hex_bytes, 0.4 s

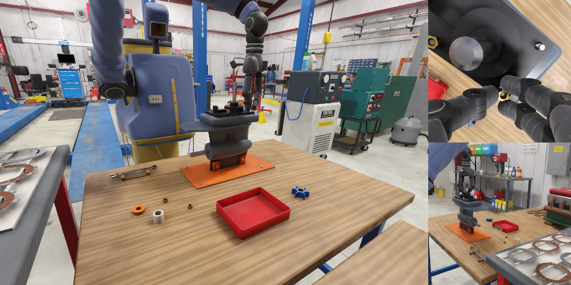R 138 112 752, 0 100 0, 44 0 90, 0, tips 0 -12 176, 15 10 177, -15 9 178. Camera 384, 1 33 94, 100 -2 0

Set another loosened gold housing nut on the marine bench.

8078026F6800800800FFF8007EE808800800800800800800
